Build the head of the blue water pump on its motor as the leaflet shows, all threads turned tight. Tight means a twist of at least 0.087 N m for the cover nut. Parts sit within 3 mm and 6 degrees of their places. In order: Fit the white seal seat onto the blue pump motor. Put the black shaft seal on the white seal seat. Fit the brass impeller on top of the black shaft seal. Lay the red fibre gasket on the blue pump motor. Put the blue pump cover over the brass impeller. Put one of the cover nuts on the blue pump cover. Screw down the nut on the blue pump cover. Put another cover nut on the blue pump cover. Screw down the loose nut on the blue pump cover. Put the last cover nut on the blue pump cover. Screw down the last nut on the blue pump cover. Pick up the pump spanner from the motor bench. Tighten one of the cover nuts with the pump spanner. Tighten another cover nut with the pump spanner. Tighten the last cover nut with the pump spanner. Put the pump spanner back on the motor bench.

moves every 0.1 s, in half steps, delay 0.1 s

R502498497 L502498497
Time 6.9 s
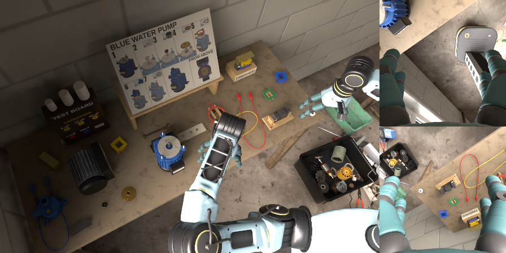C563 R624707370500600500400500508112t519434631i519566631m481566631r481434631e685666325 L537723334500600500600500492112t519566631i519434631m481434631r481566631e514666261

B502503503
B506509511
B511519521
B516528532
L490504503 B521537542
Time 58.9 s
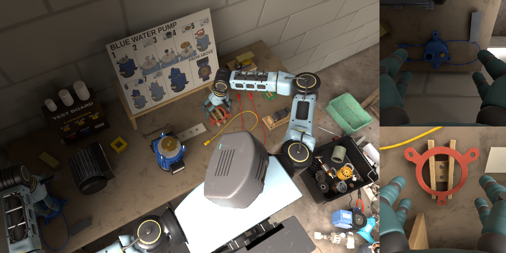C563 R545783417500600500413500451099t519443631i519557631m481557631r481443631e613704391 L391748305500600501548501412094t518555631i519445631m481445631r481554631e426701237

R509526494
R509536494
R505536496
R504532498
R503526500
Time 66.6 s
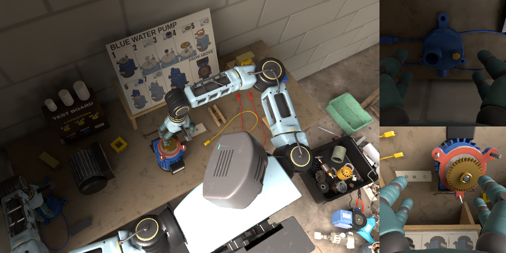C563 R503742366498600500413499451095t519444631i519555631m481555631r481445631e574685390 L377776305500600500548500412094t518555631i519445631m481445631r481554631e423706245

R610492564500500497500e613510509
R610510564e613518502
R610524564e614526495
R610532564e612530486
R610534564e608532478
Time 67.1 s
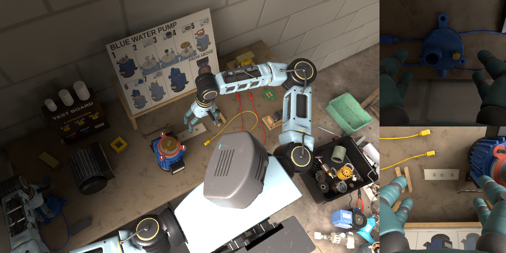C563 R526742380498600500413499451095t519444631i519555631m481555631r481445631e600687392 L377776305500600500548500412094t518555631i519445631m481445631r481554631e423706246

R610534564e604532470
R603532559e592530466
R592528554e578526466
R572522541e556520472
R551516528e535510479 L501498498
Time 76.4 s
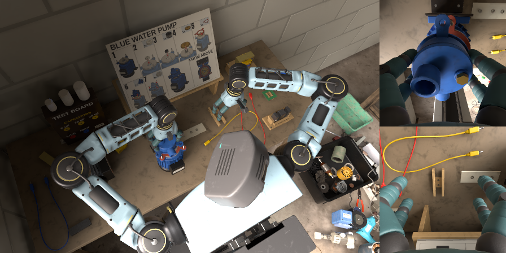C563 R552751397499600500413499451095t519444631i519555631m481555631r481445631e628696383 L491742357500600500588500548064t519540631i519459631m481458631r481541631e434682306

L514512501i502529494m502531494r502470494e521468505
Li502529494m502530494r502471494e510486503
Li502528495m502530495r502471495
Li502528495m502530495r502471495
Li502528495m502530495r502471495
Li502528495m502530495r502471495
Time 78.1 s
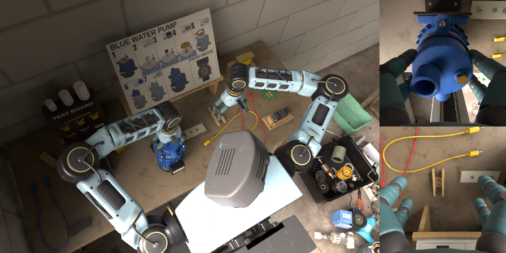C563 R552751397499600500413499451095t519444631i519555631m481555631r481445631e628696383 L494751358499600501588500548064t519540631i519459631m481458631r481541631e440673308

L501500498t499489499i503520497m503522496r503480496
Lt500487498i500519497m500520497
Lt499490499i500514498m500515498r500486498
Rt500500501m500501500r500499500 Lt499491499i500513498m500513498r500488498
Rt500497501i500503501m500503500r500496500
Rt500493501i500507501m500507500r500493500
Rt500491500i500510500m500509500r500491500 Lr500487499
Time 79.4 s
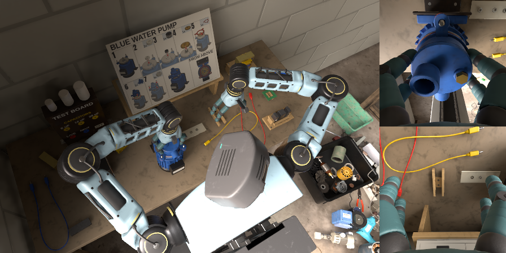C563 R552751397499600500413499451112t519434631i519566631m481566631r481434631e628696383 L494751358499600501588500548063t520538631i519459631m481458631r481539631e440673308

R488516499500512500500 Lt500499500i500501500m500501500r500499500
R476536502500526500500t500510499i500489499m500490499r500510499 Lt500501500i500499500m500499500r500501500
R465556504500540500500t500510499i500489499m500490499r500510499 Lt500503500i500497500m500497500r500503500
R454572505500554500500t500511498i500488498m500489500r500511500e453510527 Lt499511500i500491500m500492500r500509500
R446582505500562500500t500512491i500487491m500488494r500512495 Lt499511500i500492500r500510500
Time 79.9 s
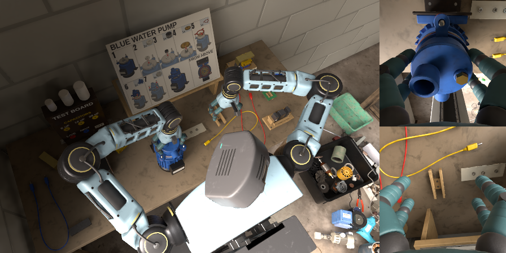C563 R548758397500600500406499466083t519451631i519550631m481551631r481449631e625697385 L494751358499600501588500548070t520541631i519455631m481455631r481542631e440673308

R442588504500566500500t500515485i500484486m500488489r500512489 Li500495500m500495500r500507500
R440592503500568500500t500515483i500484483m500483482r500517482 Lt499503500
R440592503502568501500t500512488i500488487m500486485r500514485 L500488497
R442592501502568501500t500509492i500492490m500490488r500511488 L500472497
R444586501502564501500t500508496i500492495m500492493r500508493 L500454497
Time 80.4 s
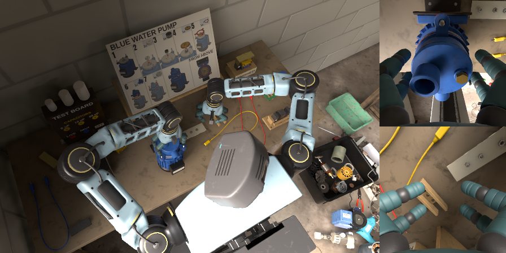C563 R534780399501600499402501521037t519474611i519527612m481528613r481472613e607704392 L494749358499600501588500548086t519551631i519449631m481449631r481550632e440673308

R450578500502556501500t500508498i500491497m500492496r500508496 L500444497
R461560499502544501500i500497499m500492498r500508498 L492440491
R474542498502532501500i500496499r500504499e463518503 L474444481e483480462
R484524498502520501500t500502499i500496498m500497498r500503498 L452452464
R492510497t500506497i500489495m500492495r500509495 L426462445
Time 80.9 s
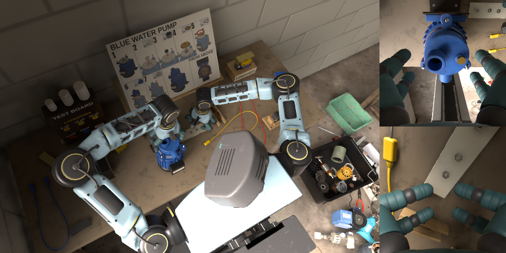C563 R526793399501600499414501551021t519482609i519519609m481519609r481481609e597710394 L490737355499600501588500548086t519551631i519449631m481449631r481551632e438668301

Rt500500501i500499500m500499500r500501500 L407474434
L396482428
Rt500497502 L395494427e447534386
L396504425e456542385
Ri500501501m500501501 L396512425
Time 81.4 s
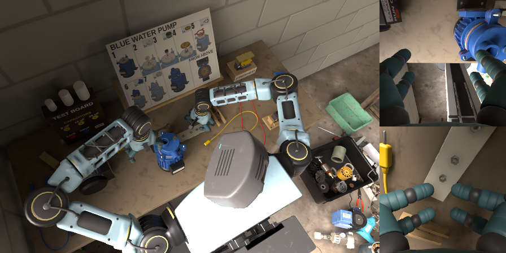C563 R526793399500600500414500552019t519482609i519518608m481517608r481482609e597710394 L468734341500600502588499548086t519551631i519449631m481449631r481551632e425674277

L396518425497500500500
L396522425
L398524427
L398522427
L398522427
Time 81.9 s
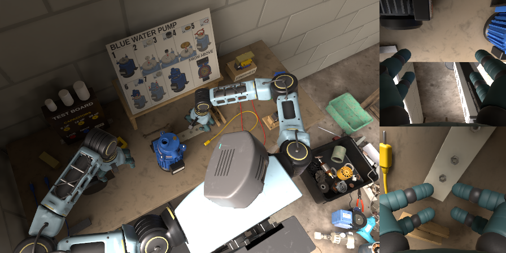C563 R526793399500600500414500552020t519482609i519518609m481518609r481482609e597710394 L448738326501600501588499548086t519551631i519449631m481449631r481551632e421687256

L402522430
L409522435
L426518445
L447512461
L471506476
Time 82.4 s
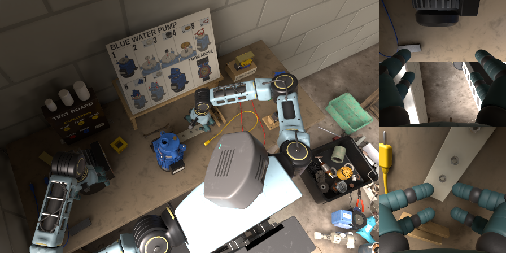C563 R526793399500600500414500552020t519482609i519518609m481518609r481482609e597710394 L427742312501600501588499548086t519551631i519449631m481449631r481551632e426704237

L487502488
hold
hold
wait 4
L503498502
hold
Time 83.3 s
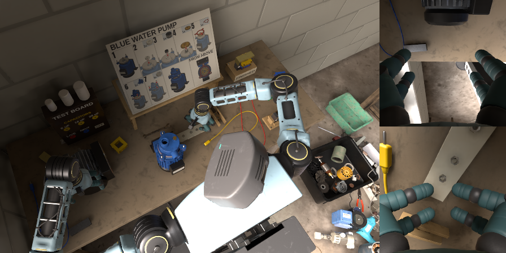C563 R526793399500600500414500552020t519482609i519518609m481518609r481482609e597710394 L425743311500600500588500548086t519551631i519449631m481449631r481551632e427705236

hold
hold
hold
R503516500
R502530501
R503538500
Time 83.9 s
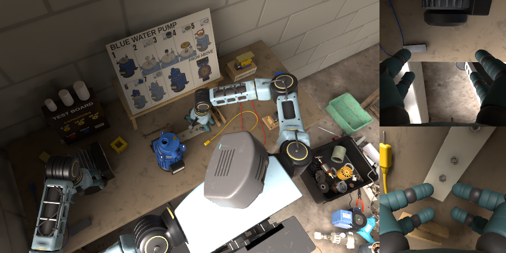C563 R526794399500600500414500552020t519482609i519518609m481518609r481482609e597710394 L425743311500600500588500548086t519551631i519449631m481449631r481551632e427704236

R501532498
R501520498
hold
hold
hold
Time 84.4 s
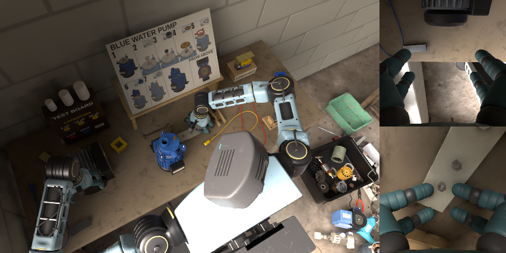C563 R525799399500600500414500552020t519482609i519518609m481518609r481482609e595713393 L425743311500600500588500548086t519551631i519449631m481449631r481551632e427704236

Rt500505500i500495500m500495500r500505500
hold
R503502500t500505500i500495500m500495500r500505500
Rt500505500i500495500m500495500r500505500
Rt500505500i500495500m500495500r500505500
Rt500505500i500495500m500495500r500505500
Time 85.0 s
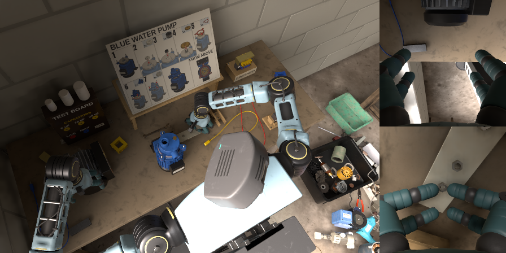C563 R526800399500600500414500552008t519489609i519512609m481512609r481487609e595713393 L425743311500600500588500548086t519551631i519449631m481449631r481551632e427704236

Rt500499500i500501500m500495500r500505500
Rm500500499r500505501
Rt500501500i500499500m500499499r500499500
Rt500504499i500496498m500497497r500501498
Ri500495498m500495497r500501498
hold
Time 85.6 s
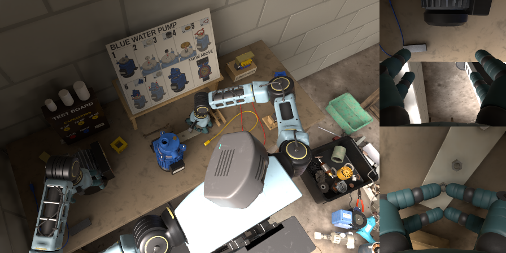C563 R525800399500600500414500552003t519492609i519510608m481509609r481493608e595713393 L425743311500600500588500548086t519551631i519449631m481449631r481551632e427705236

R502498497t500502499
R501490498
R501474498500494500500
R493448492502476501500t500503499i500496499m500497498r500503499
R485424486502456501500t500502499i500497499r500502499 L504498498
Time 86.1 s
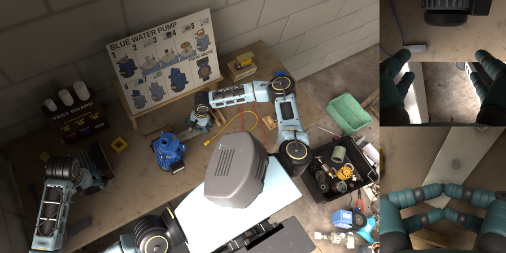C563 R525797399500600500413500550001t519492609i519509608m481507608r481494607e596713393 L425743311500600500588500548086t519551631i519449631m481449631r481551632e427705236

R475408479500438500500m500498499r500501500
R472402477500428500500m500497498r500502499e486454505
R469400475500422500500t500503498i500496497e479450505
R469400472500420500500i500495497m500496497r500503498
R470398470498420499500i500494496m500495497r500504498
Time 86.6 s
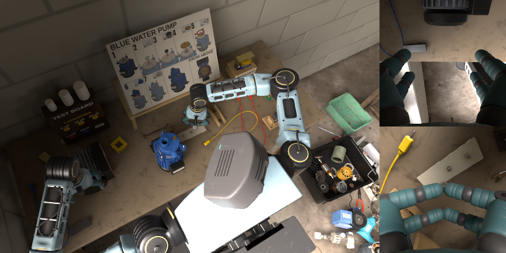C563 R519774394499600500400499497000t519493609i519509609m481507608r481494607e594702394 L425743311500600500588500548086t519551631i519449631m481449631r481551632e427705236

R469400467498422499500t500504497i500493495m500495496r500504497
R471398466500422500500m500494496r500505497
R471400466500422500500
R472402464500420500500
R470406460500420500500e463460493
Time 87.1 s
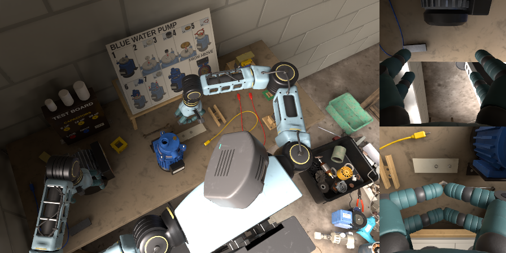C563 R512754388500600500416500445000t519493609i519509609m481506608r481495607e590695394 L425743311500600500588500548086t519551631i519449631m481449631r481551632e427705236

R469414455500420500500e457460491
R465424447500422500500
R462436440500422500500
R458446432500422500500
R454460424500420500500
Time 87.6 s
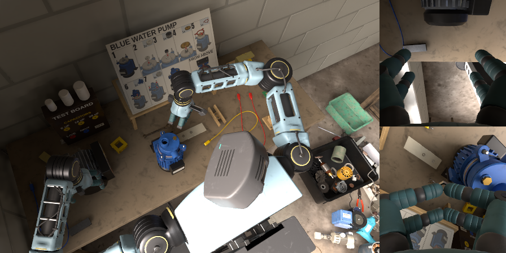C563 R504737377500600500462500407000t519493609i519509609m481506608r481495607e581688392 L425743311500600500588500548086t519551631i519449631m481449631r481551632e427704236

R452470417500420500500e429486478
R448482412500422500500e423490473
R448490406500422500500e421494469
R447496403499422502500e419502465
R449502405499422502500e424502461
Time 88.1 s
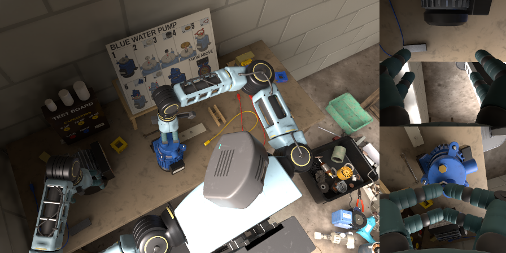C563 R493732358501600501522501402000t519493609i519509609m481506608r481495607e565685387 L425743311500600500588500548086t519551631i519449631m481449631r481551632e427704236

R457516413499422502500
R468532429499422502500
R484556451499422502500
R497574470499424502500
R506576485499434502500
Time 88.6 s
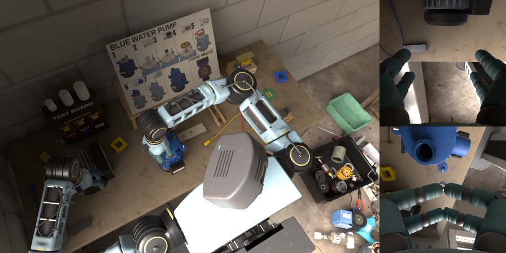C563 R484739342501600500573500432000t519493609i519509609m481506608r481495607e551688380 L425743311500600500588500548086t519551631i519449631m481449631r481551632e427704236

R509564492499448502500
R508540496500468500500
hold
Rt500503498i500494496m500496497r500503498
Rt500502500i500496498m500498499r500501500
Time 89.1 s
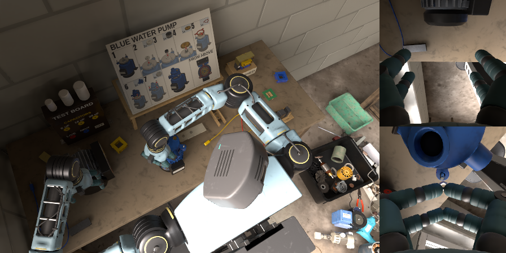C563 R485749340501600500590499457000t519493609i519509609m481506608r481495607e550695381 L425743311500600500588500548086t519551631i519449631m481449631r481551632e427704236

R503500500
R503502500t500502499
R502510501499500502500e502500501
R502518504
R502520504
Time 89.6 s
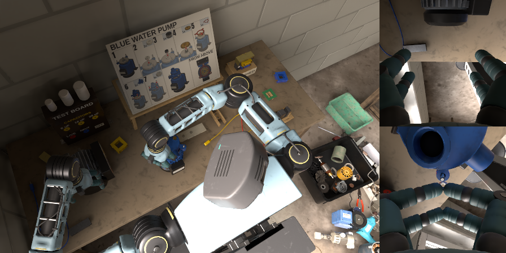C563 R485751341500600500590500457000t519492610i519509609m481506609r481494608e550695381 L425743311500600500588500548086t519551631i519449631m481449631r481551632e427704236

R503518502
R503512500
hold
hold
hold
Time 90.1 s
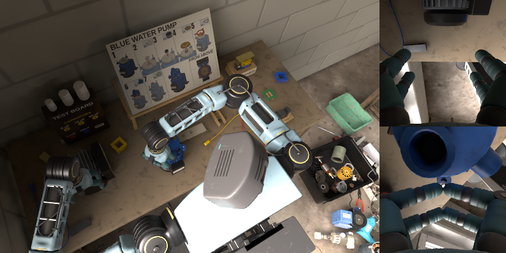C563 R485754341500600500590500457000t519492610i519509609m481506609r481494608e550696381 L425743311500600500588500548086t519551631i519449631m481449631r481551632e427704236

Ri500498498m500498498
R503498500t500501500i500499500m500499500r500501500
Rt500499500i500501500m500501500r500499500
Rt500496500i500503500m500503500r500497500
Rt500494500i500506500m500505500r500494500
Rt500494500i500505500m500506500r500493500
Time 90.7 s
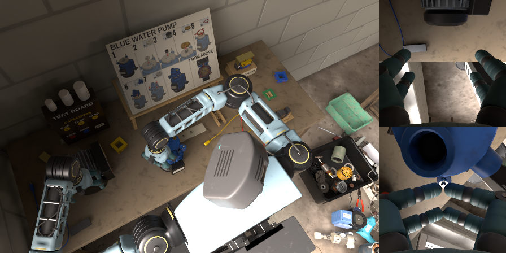C563 R485754341500600500590500457004t519490610i519511609m481509609r481492608e550696381 L425743311500600500588500548086t519551631i519449631m481449631r481551632e427704236

Rm500505500
hold
hold
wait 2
R500500490
R498502483502498501500
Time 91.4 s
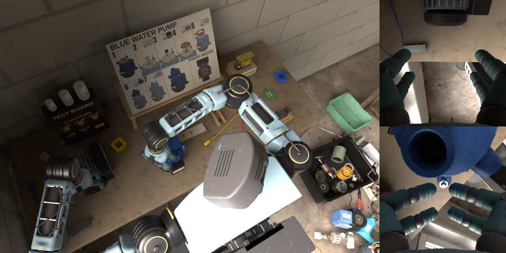C563 R485754341500600500590500457013t519485610i519515609m481514609r481486609e550696381 L425743311500600500588500548086t519551631i519449631m481449631r481551632e427704236

R501504478502484501500
R507506480500466503500
R515508486499450502500
R520508493500442500500
R524506495500442500500
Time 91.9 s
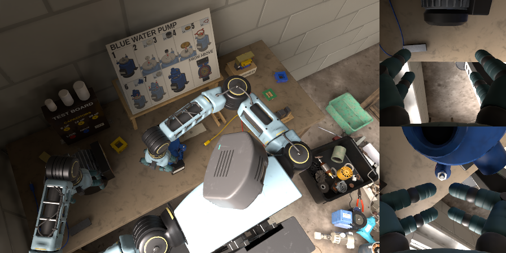C563 R486755337499600500598501481013t519485610i519515609m481514609r481486609e550698381 L425743311500600500588500548086t519551631i519449631m481449631r481551632e427704236

R522506497500446500500e508502506
R516504499500464500500e505500504
R510502500500482500500e502498501
hold
hold
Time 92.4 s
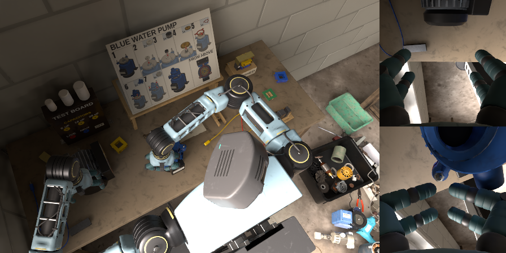C563 R489756337499600500600501506013t519485610i519515609m481514609r481486609e551698382 L425743311500600500588500548086t519551631i519449631m481449631r481551632e427704236

hold
Rt500506500i500495500m500495500r500504501
hold
Rt500506499i500495500m500495500r500505500
Rt500506499i500495500m500495500r500505500
R502498501i500495500m500495500r500505500
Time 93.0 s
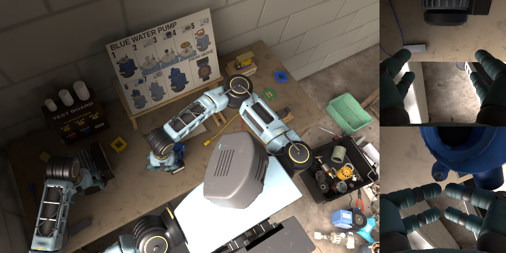C563 R489756337500600500600500506002t519492609i519510609m481509609r481490609e551698382 L425743311500600500588500548086t519551631i519449631m481449631r481551632e427704236

R500498507t500503500i500495500m500495500r500505500
R496498515501508498500t500502499i500497498m500498498r500502498
R488498513501548498500i500497497m500497497r500503497
R478498513501594498500t500503498i500496497m500496497r500504497
R472500517500628500500t500504497i500493495m500494496r500506496e482496487
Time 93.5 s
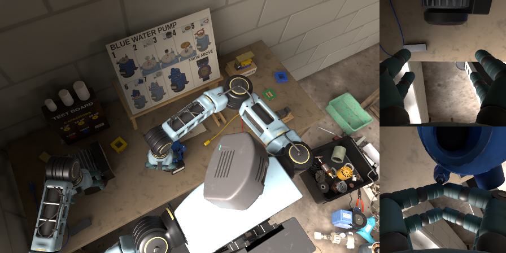C563 R487756338500600500600500491000t519495609i519507609m481506609r481493609e551698382 L425743310500600501588500548086t519551631i519449631m481449631r481551632e427704236

R472502524500642500500t500503498i500495496m500495497r500504497e488490489
R479500532500646500500t500501499i500498498m500498499r500502499
R487500535500638500500i500496496m500497497r500503497
R490500527499596502500i500496497m500497498r500503498
R489500514500542503500t500503498i500493496m500495496r500505496
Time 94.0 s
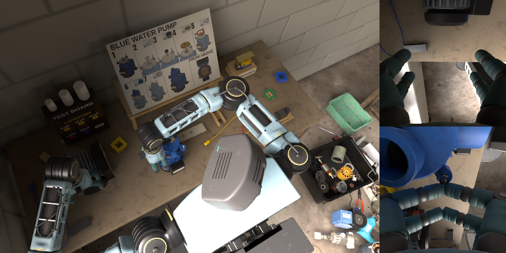C563 R481756342501600500544500410000t519495608i519508609m481506609r481494609e548697380 L425743311500600500588500548086t519551631i519449631m481449631r481551632e426705237

R496500492500468503500i500492495m500494496r500506496
R507500473500410500500t500503498e490500493
R521500461500374500500t500504498i500493495m500494496e498500499
R535500463500360500500e508500506
R546500475500356500500e515508514
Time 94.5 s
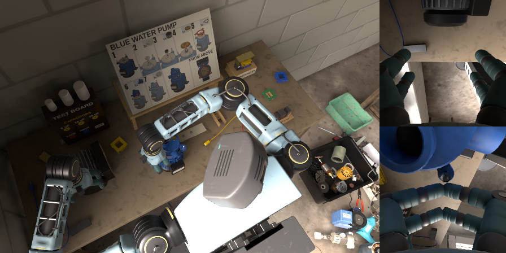C563 R482756339500600500577500437000t519496608i519507609m481505608r481494608e547697379 L425743311500600500588500548086t519551631i519449631m481449631r481551632e427705236

R548498489500364500500e523506519 Le499498502
R534498505500406500500t500502499i500495497m500496498r500504498
R514502515500460500500t500500499i500498498m500499499r500501499
R490498513500532500500i500498498
R476500512500592500500i500498498
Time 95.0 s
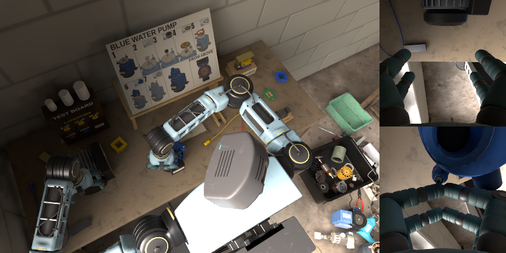C563 R488756338500600500600500503000t519495608i519507609m481506609r481493609e551698382 L425743311500600500588500548086t519551631i519449631m481449631r481551632e427705236

R470500517500630500500e484496488
R469500525498644499500t500499500r500501499e484494488
R476500532500646500500t500500499i500497498m500498498r500502498e490494493
R485500536500638500500t500501499i500495496m500496496r500505496e497496498
R489500529500598500500t500502499i500494496m500495496e495498496
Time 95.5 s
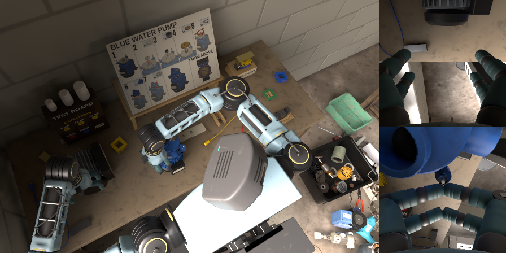C563 R482756341501600500561500421000t519495608i519508609m481506609r481493608e548697380 L425743311500600500588500548086t519551631i519449631m481449631r481551632e426704236

R489500514500544500500t500503498e489500492
R496500492500470503500i500493495e489500492 Le499506502
R507500473500410503500m500495497r500505497e489504492
R523498462499374502500t500503499e498504499
R535498463500360500500e508502506
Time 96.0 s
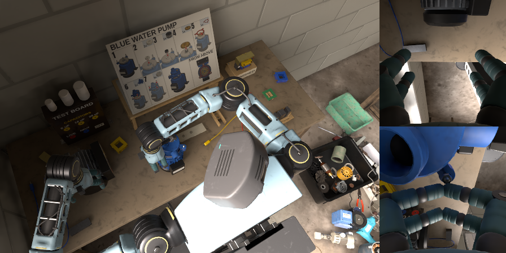C563 R481756341500600500563500422000t519495607i519507608m481505608r481494608e547697379 L425743311500600500588500548086t519551631i519449631m481449631r481551632e426704236

R543498475500358500500i500494497r500506497e518502513
R546498489500364500500i500493496m500494496e524502518
R534500505500406500500t500502499i500495497m500496498r500503498
R514500515500460500500t500501500i500498499m500499499r500501499
R492500514500534500500t500500499
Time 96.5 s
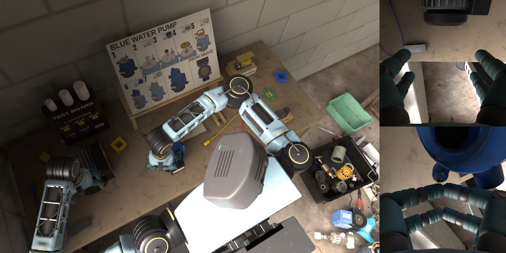C563 R488756338500600500600500503000t519495608i519507609m481506609r481494608e551697382 L425743311500600500588500548086t519551631i519449631m481449631r481551632e427705236

R476500512500592500500i500498498r500501499
R471502516500628500500i500498498
R471500526500642500500e486496489
R478500533500646500500i500497498m500498498r500502498e490494493
R485500536500640500500t500501499i500495496m500496496r500504496e497494498
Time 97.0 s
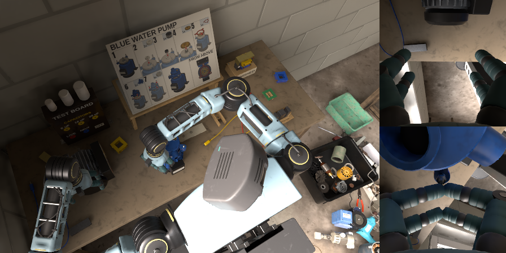C563 R483756340500600500577500436000t519495607i519508609m481506609r481493609e549698380 L425743310500600500588500548086t519551631i519449631m481449631r481551632e426705236

R489500529499598502500i500495495m500495496r500505496e495496496
R489500514499544502500t500503498i500494495
R496498492499470502500m500495497r500505497
R507498473500410500500i500493496
R522498464500374500500t500503499e497504498
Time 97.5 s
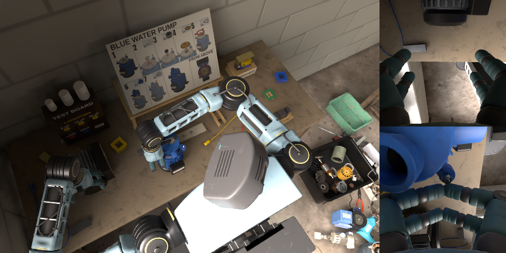C563 R480756342500600500555500416000t519496607i519507608m481505608r481494608e547697379 L425743311500600500588500548086t519551631i519449631m481449631r481551632e427705237

R535500463502360501500m500495497r500505497e508500506
R543500475499358502500i500493496e518500513
R548500489500364500500m500494497
R534498505500406500500t500502499i500496497m500496498r500503498
R514500515500460500500t500501500i500498498m500499499r500501499
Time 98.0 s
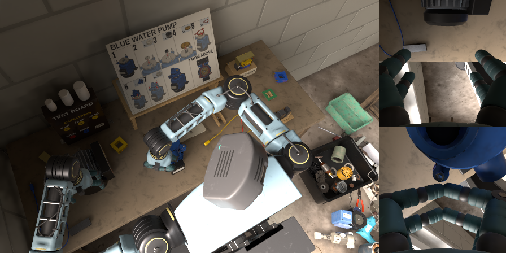C563 R488756337500600500600500494000t519496608i519507609m481505608r481494608e550697381 L425743311500600500588500548086t519551631i519449631m481449631r481551632e427705236

R490500513500534500500t500499500r500501499
R477500511500592500500i500498498m500499499r500501499
R470500517500628500500m500499499e484494488
R471500526498642499500e486494489
R476500532500646500500t500501500m500498499r500502499e490494493
